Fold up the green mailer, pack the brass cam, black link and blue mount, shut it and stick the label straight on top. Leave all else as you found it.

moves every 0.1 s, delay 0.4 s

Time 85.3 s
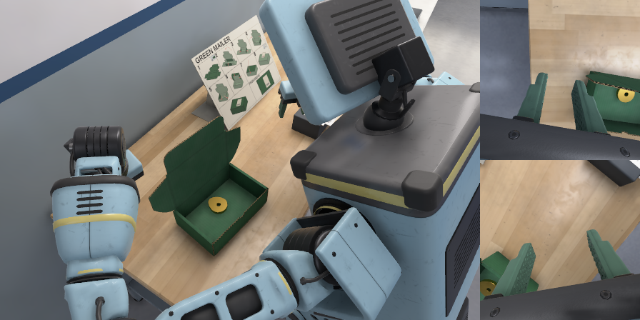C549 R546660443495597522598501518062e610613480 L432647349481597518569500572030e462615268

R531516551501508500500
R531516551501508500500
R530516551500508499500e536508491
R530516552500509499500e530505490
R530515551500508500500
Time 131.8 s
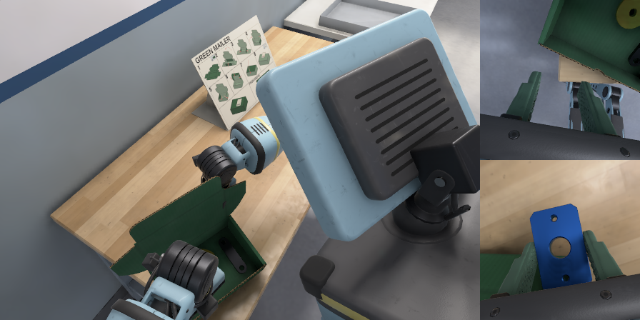C549 R484684370489599508568502573054e555632405 L478669297496600504567500574044e456617223

R538484527e537494527 L499502500
R540485527499500499500e541495526 L490507503502502502500
R541485527499500500500e544495524 L480513507505505504500
R544489526500500500500e546496521 L477516508506506505500
R547492524501499500500e550497519 L476516507506505506500
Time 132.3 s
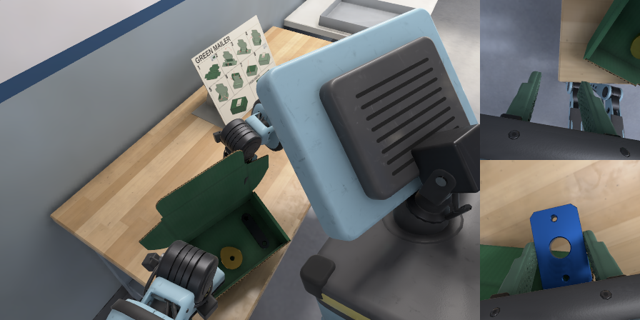C549 R500676381488599508568502573054e572628419 L478669298496600504567500574044e456617223

R549493523502499501500e554497516 L476515507505505506500
R550495522502500502500e557500512 L477515508505505505500
R551495522502500502500e561500508 L477515508506505505500
R551495522502499501500e562499503 L476516508506506505500
R551494522502499501500 L476515507506506506500
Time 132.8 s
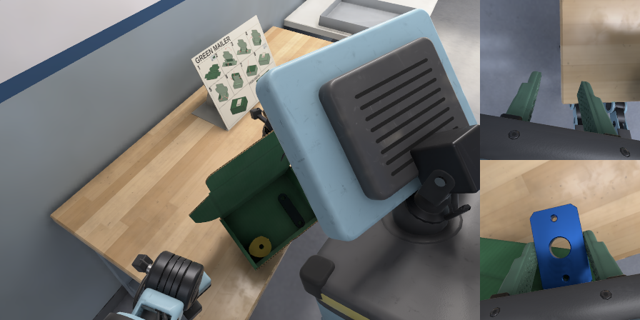C549 R524670395486598511567502574054e599626430 L467677301488598514573499568044e457622219

R547495520502500501500 L479514507506505505500
R530497512501500500500 L487509504
R510498504
L499500500500500501500
hold
